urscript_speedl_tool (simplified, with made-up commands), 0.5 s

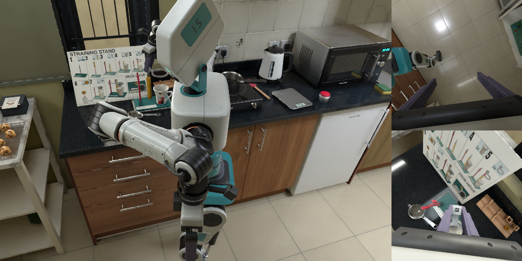R -250 732 1493, -28 95 14, 47 0 88, 25. L 9 678 417, 0 100 0, -2 0 -100, 128. Base. Camera 1850, 2 62 79, 100 -3 0

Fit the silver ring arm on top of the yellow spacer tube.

right: speedl(in_tool([-0.003, -0.001, 0.012, 0.00, 0.00, 0.00]), a=5)
right: rq_move(254)
left: speedl(in_tool([0.000, 0.000, 0.000, 0.00, 0.00, 0.00]), a=5)
left: rq_move(0)
set_base([0.000, 0.000, 0.000])
